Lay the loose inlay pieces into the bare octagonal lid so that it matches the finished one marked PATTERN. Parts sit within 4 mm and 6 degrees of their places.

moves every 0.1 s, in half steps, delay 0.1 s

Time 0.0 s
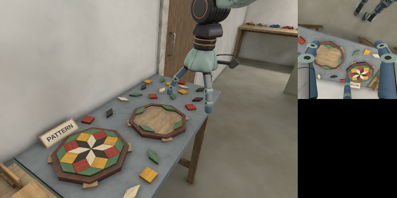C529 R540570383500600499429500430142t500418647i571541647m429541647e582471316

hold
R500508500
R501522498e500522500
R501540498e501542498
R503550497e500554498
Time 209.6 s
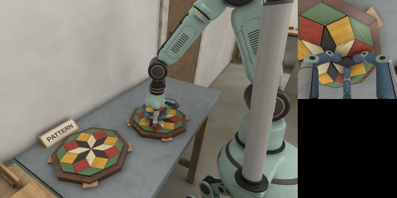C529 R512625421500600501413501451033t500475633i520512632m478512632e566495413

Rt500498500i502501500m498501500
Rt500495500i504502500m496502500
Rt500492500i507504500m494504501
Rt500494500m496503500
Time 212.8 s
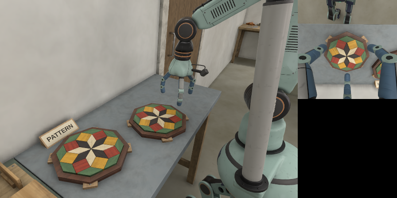C529 R533589419500600500413500451113t500435646i555532647m444532647e608485403

hold
hold
hold
hold
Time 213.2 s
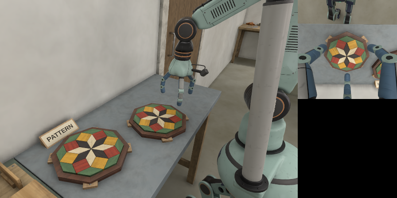C529 R533589419500600500413500451113t500435646i555532647m444532647e608485403

done
